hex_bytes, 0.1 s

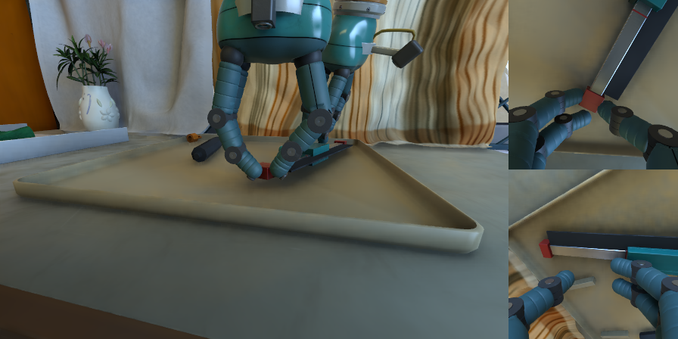R 110 35 355, -9 95 31, -60 20 -78, 36, tips 0 -27 146, 12 25 146, -12 26 147. L 11 51 201, -3 100 -1, 97 3 -24, 9, tips 0 13 145, 12 -17 148, -12 -9 146. Base. Head 0 16. Camera 82, 0 28 96, 100 0 0

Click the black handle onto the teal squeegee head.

7EA7E87B9800800800B56800800800800800800800800800800800800800800800FFF800800800800800800800800800800800800800800
